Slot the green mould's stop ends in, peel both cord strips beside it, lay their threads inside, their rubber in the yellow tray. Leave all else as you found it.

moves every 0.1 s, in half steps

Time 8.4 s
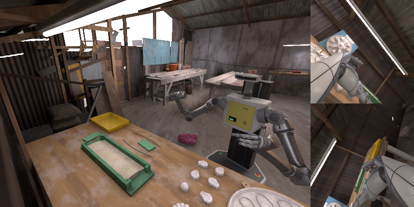C519 R540592555496483402401516502104t509490633i525612635m507613635r489613631e601673629 L610604413405491528524535591104t509510633i525388635m507387635r489387631e726678415

R503498501 L503498501
R503496501 L503496501
R503490501e499492498 L503490501e498492501
R502480499e499484498 L502482499e498484501
R502472499e499474498 L502472499e499474503
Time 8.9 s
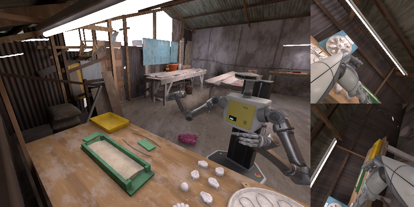C519 R540590555496483402401516502104t509490633i525612635m507613635r489613631e601671629 L610601413405491528524535591104t509510633i525388635m507387635r489387631e726677415

R503466501e500468500 L503466501e499468503
R503458501e500460500 L503458501e500460500
R503452501e497454499 L503452501e498454496
R504444498e491448500 L502444499e495450494
R502446499e494450501 L502446499e495452496
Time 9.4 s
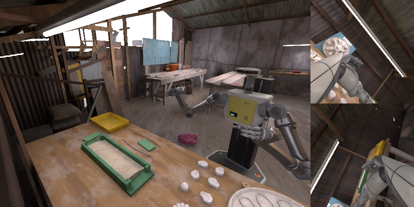C519 R540580555496483402401516502104t509490633i525612635m507613635r489613631e601661629 L609591413405491528524535591104t509510633i525388635m507387635r489387631e725666414

R503448501e496452500 L504450500e499454498
R503454501e499456498 L504454500e500456500
R504454500e499458498 L503456501e500458500
R502458499e501460497 L502458499e499460503
R503456501e499458498 L502458499e499458503
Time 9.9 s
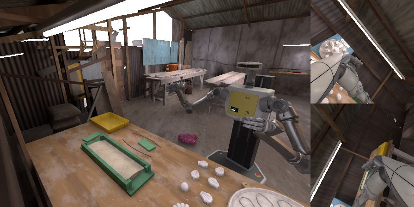C519 R540568555496483402401516502104t509490633i525612635m507613635r489613631e600649629 L610579413405491528524535591104t509510633i525388635m507387635r489387631e725654414

R503458501e502458499 L502458499e501458502
R503454501e500456500 L503456501e500456500
R502452499e497454499 L503452501e497454499
R502452499e497456499 L503454501e498456501
R504456500e501458497 L503456501e499458503
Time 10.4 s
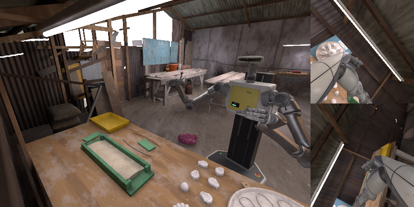C519 R540555555496483402401516502104t509490633i525612635m507613635r489613631e600637629 L609566413405491528524535591104t509510633i525388635m507387635r489387631e725643414

R504454500e499458498 L504454500e498456501
R503454501e499458498 L504454500e498458501
R503452501e497454499 L502454499e497456499
R503456501e499458498 L502456499e498456501
R502456499e501458497 L503458501e500458500
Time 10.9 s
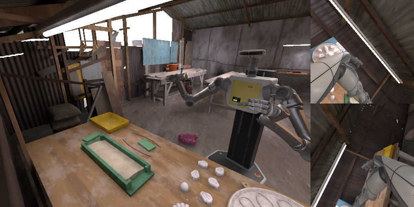C519 R540544555496483402401516502104t509490633i525612635m507613635r489613631e600626629 L610555413405491528524535591104t509510633i525388635m507387635r489387631e725631414

R502456499e499458498 L503456501e500458500
R504454500e499456498 L503454501e497456499
R504454500e499456498 L504454498e497456499
R503454501e499456498 L504456500e498458501
R503456501e499458498 L503456501e498458501
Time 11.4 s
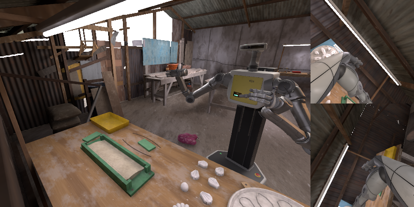C519 R540534555496483402401516502104t509490633i525612635m507613635r489613631e600615629 L610545413405491528524535591104t509510633i525388635m507387635r489387631e725620414

R503454501e499458498 L503456501e498458501
R504454500e499458498 L502456499e498458501
R504454498e499456498 L504454498e498456501
R502454499e499456498 L504454500e498456501
R503454501e499456498 L503454501e498456501
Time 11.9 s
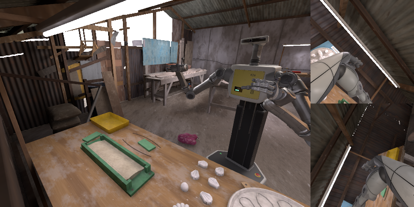C519 R540521555496483402401516502104t509490633i525612635m507613635r489613631e600604629 L610533413405491528524535591104t509510633i525388635m507387635r489387631e725609414

R503458501e502460499 L503460501e499460503
R504466500e505466497 L503466501e501464506
R504474500e507474496 L503474501e502472508
R503482501e503484496 L502482499e500482504
hold
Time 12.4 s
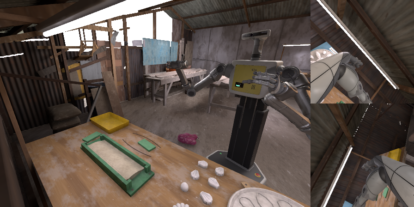C519 R540515555496483402401516502104t509490633i525612635m507613635r489613631e602596629 L609526413405491528524535591104t509510633i525388635m507387635r489387631e726601415

hold
hold
hold
R504496500 L505496502
hold
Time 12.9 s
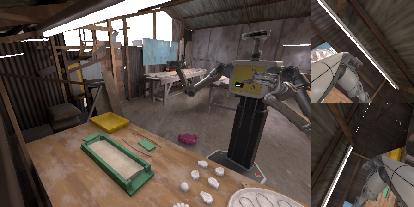C519 R540515555496483402401516502104t509490633i525612635m507613635r489613631e602596629 L610526413405491528524535591104t509510633i525388635m507387635r489387631e726601415

B502497501
B506493502
L500498500 B511486504
B515480506
B520474508
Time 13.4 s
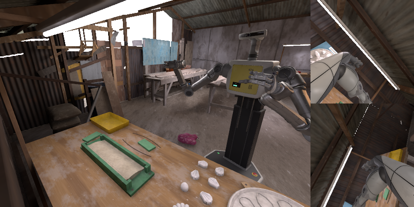C519 R533515554497483401401516500104t509490633i525612635m507613635r489613631e594596629 L604526414404491527522535591104t509510633i525388635m507387635r489387631e721601417

B524469510
B528463511
B532459513
B536455514
B539451515
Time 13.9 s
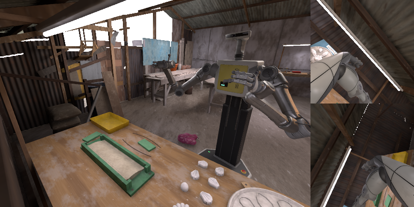C519 R511515555501483401401516497104t509490633i525612635m507613635r489613631e568595632 L588526417403490523519535592104t509510633i525388635m507387635r489387631e703601425

B541447516
B543445517
B545443518
B546442518
B547440518
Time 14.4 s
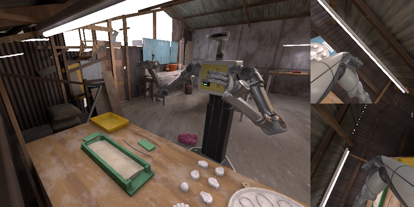C519 R472515553507483402402516490104t509490633i525612635m507613635r489613631e528595634 L558526421402491517513535593104t509510633i525388635m507387635r489387631e676601435

B547440518
B547440518
B546442518
B544444518
B542446517
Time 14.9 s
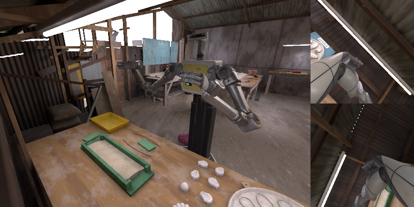C519 R434515549514483402403516483104t509490633i525612635m507613635r489613631e485595633 L529526423401491510506535594104t509510633i525388635m507387635r489387631e646601445

B540448516
B538452515
B535456513
B531460512
B527465511
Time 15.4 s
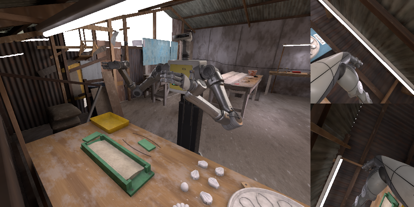C519 R406515544519483403404516479104t509490633i525612635m507613635r489613631e452595631 L507526423401491505502535594104t509510633i525388635m507387635r489387631e622601451

B523471509
B519476507
B514482506
B509487504
B504494502
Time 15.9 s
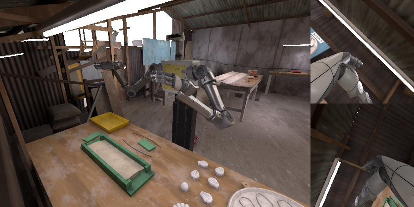C519 R394515542521483404404516476104t509490633i525612635m507613635r489613631e436595629 L497526422400491503500535594104t509510633i525388635m507387635r489387631e610601454

hold
hold
hold
hold
hold
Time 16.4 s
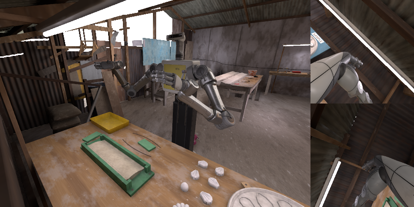C519 R395515541521483404404516476104t509490633i525612635m507613635r489613631e435595629 L498526422400491503500535594104t509510633i525388635m507387635r489387631e610601454

hold
hold
hold
hold
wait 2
R508494498496496497500
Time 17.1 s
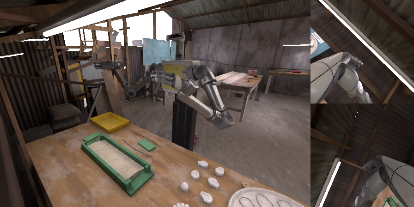C519 R394515542521483404404516476104t509490633i525612635m507613635r489613631e435595629 L498526422400491503500535594104t509510633i525388635m507387635r489387631e610601454

R521486492490490494500e499502494
R534476483481484489500e499502494
R547466478473474482500e500504491
R558454477463466472500e499506485
R562446480456458462500e499508480
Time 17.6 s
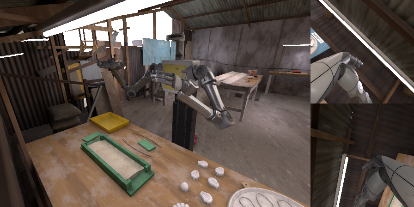C519 R404507538533462414413522456104t509490633i525612635m507613635r489613631e435596627 L498526422400491503500535594104t509510633i525388635m507387635r489387631e610601454

R562438486449450449500e499510476
R551436494448442437500e500510473
R532438502445436423500e501512470
R504446503445432409500e502514468
R473466496448430394500e504516464
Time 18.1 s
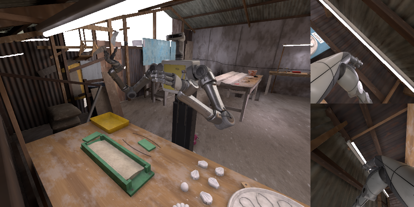C519 R413490538526411462465529411104t509490633i525612635m507613635r489613631e434598621 L498526422400491503500535594104t509510633i525388635m507387635r489387631e610601454

R443494480455428381500e505516461
R421530455463428371500e505516461
R409572423472428362500e504514464
R415620391482432354500e505514466
R438666361495436350500e505512466
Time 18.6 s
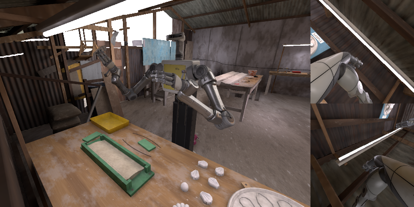C519 R392498527444419481537496407104t509490633i525612635m507613635r489613631e436602612 L498526422400491503500535594104t509510633i525388635m507387635r489387631e610601454

R477704345509440350500e504510469
R523728342522448354500e501506470
R551720355536464376500e488494459
R566692374548478401500e473480447
R572668400555488423500e467472440
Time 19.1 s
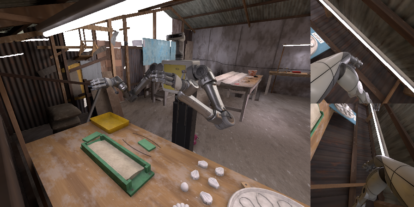C519 R393560484421530447538455419104t509490633i525612635m506613635r489613631e436603601 L498526422400491503500535594104t509510633i525388635m507387635r489387631e610601454

R578648429558492437500e467468440
R573626454556496451500e469468444
R563600474552498465500e471468447
R553580489547500474500e476470454
R542560499540502482500e482474460
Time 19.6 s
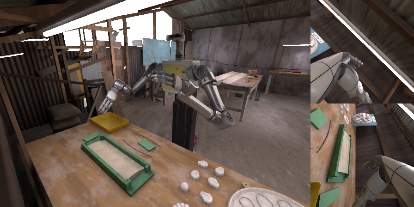C519 R410591474442575469526481405104t509490633i525612635m507613635r489613631e429597588 L498526422400491503500535594104t509510633i525388635m507387635r489387631e610601453

R531544504532502488500e488480468
R523528506522502491500e491486478
R513516504512502494500
R506506504505500497500
hold
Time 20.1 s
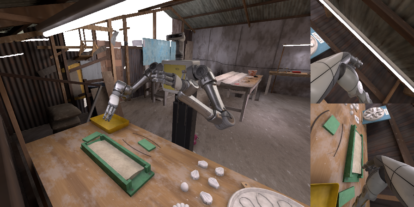C519 R416601475449585488524500403104t509490633i525612635m506613635r489613631e428594583 L498526422400491503500535594104t509510633i525388635m507387635r489387631e610601454

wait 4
R500496504
hold
hold
hold
Rm500499500
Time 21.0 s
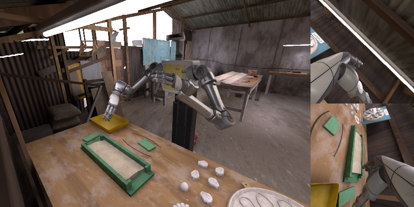C519 R416601475449585487524500403104t509490633i525612635m506613635r489613631e427593583 L498526422400491503500535594104t509510633i525388635m507387635r489387631e610601454

Ri498500500m499487501r500493501
Ri495500500m499454486r499465497
Ri493500500m499443464r499436471
Ri494500499m501455452r500444448
Ri497500500m501481465r500471447
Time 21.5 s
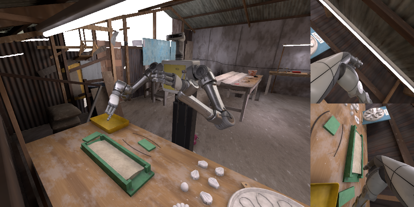C519 R416601475449585487524500403074t509490633i517610635m506550593r488545591e427593583 L498526422401491503500535594104t509510633i525388635m507387635r489387631e610601454

Ri498502499m501495485r501494473
Rm500498492r501499493
Rm500499494r501500496
hold
hold
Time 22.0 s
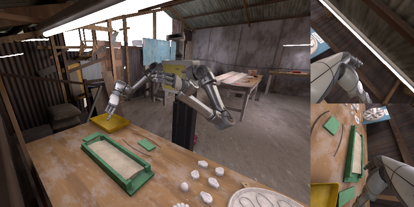C519 R416601475449585487524500403074t509490633i516612634m506547580r489543572e427593583 L498526422401491503500535594104t509510633i525388635m507387635r489387631e610601454

L498502501499500498500
L487514497501496493500e487502500
L470538493502490481500e470506499
L447570489501486466500e454510499
L430600491500484448500e443510498
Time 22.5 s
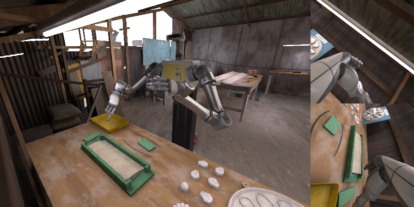C519 R416601475449585487524500403074t509490633i516613634m506547580r490543571e427593583 L490537419400508496499534594104t509510633i525388635m507387635r489387631e605602454

L419626503498484434500e428508496
L416648525494490418500e418506497
L423662546491498403500e410502499
L436660569487508395500e404496502
L456652585482518390500e403492503
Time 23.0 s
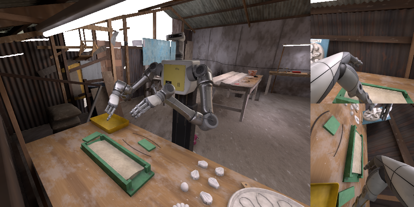C519 R416601475449585487524500403074t509490633i516613634m506547580r490543571e427593583 L472580429435576489524534591104t509510633i525388635m506387635r489387631e584604454

L480632593480526391500e406490505
L502606591481532397500e412488507
L516580584484534407500e421486509
L522556570487530421500e435486509
L522534552489524438500e450486508
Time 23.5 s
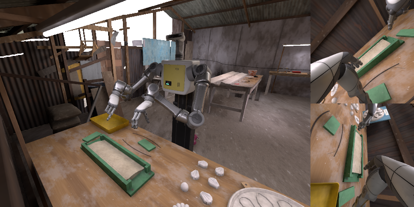C519 R416601475449585487524500403074t509490633i516613634m506547580r490543571e427593583 L476604450506598482566510574104t509510633i525388635m506387635r489387631e564602457

L518516531493516461500e467490506
L512506514497508481500e483496502
L506500504
hold
hold
hold
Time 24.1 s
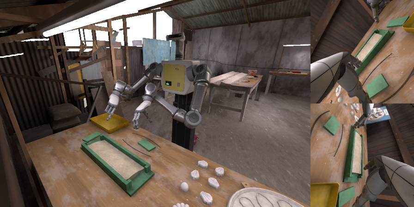C519 R416601475449585487524500403074t509490633i516613634m506547580r490543571e427593583 L478606452518596479571502570104t509510633i525388635m506387635r489387631e560601458

hold
hold
L503496501
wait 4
Lm500501500
Li497500500m499516499r500509501
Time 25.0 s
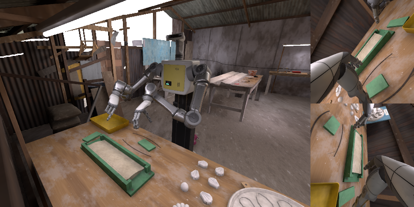C519 R416601475449585487524500403074t509490633i516613634m506547580r490543571e427593583 L478605452518596479571502570104t509510633i525388635m506388635r489387631e560601458

Li494500500m498543486r499540495
Li493500500m500558462r500566467
Li495500500m501544450r500554446
Li497500500m502520462r502525452
Lr501504474
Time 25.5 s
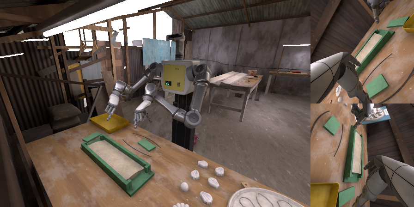C519 R416601475449585487524500403074t509490633i516613634m506547580r490543571e427593583 L478605452518596479571502571074t509510633i517388634m506452585r489457581e560601458

Lm500501495
Lr500500496
hold
hold
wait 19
Rt500503501i500494502 L503522496t500497501i500501501
